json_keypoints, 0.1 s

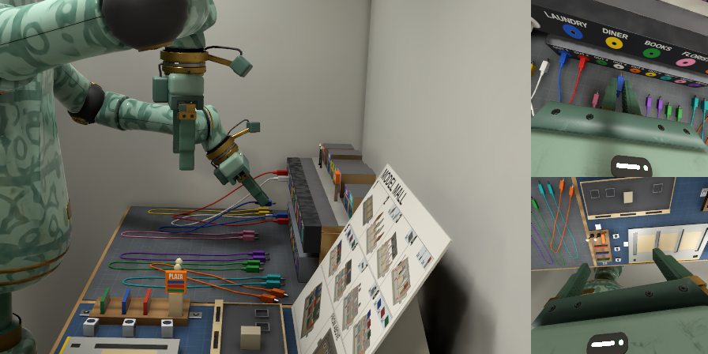R 325 -177 299, 0 0 -100, 0 -100 0, 110. L 539 302 99, 64 -8 -76, -14 -99 -1, 11. Base. Camera 222 -1349 539, 19 96 -23, 98 -18 3
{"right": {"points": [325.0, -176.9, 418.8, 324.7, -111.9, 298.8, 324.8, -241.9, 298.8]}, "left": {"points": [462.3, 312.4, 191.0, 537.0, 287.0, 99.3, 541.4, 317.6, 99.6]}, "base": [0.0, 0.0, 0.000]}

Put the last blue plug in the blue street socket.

{"right": {"points": [324.9, -177.2, 418.9, 324.7, -112.1, 298.9, 324.8, -242.1, 298.9]}, "left": {"points": [472.1, 355.0, 213.9, 547.4, 334.5, 122.2, 550.3, 354.3, 122.4]}, "base": [0.1, 0.0, 0.000]}
